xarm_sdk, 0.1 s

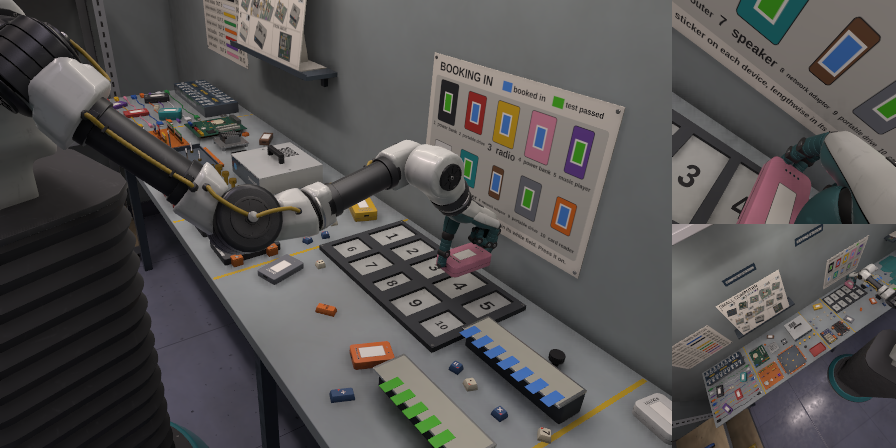R 549 -567 90, 0 0 -100, 94 -35 0, 88, tips 15 -5 125, 24 98 126, 6 98 125, -10 43 56, -22 42 51. Base. Camera -267 -935 634, 67 56 -49, 64 -76 1
arm.set_servo_cartesian([549.1, -567.1, 89.8, -179.9, -0.1, 69.7])
arm.set_gripper_position(778)
arm.move_thumb(14.8, -4.7, 124.7)
arm.move_index(23.7, 98.0, 125.5)
arm.move_middle(6.0, 98.3, 125.3)
arm.move_ring(-9.7, 43.4, 55.6)
arm.move_little(-22.0, 41.6, 51.2)
base.move(0.0, 0.0, 0.0)

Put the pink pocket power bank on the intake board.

arm.set_servo_cartesian([548.8, -566.4, 90.6, -180.0, -0.2, 69.8])
arm.set_gripper_position(648)
arm.move_thumb(17.2, 44.1, 121.7)
arm.move_index(22.2, 73.2, 126.9)
arm.move_middle(5.8, 73.3, 123.1)
arm.move_ring(-9.9, 42.8, 55.8)
arm.move_little(-21.6, 41.2, 51.5)
base.move(1.3, -12.9, 1.7)
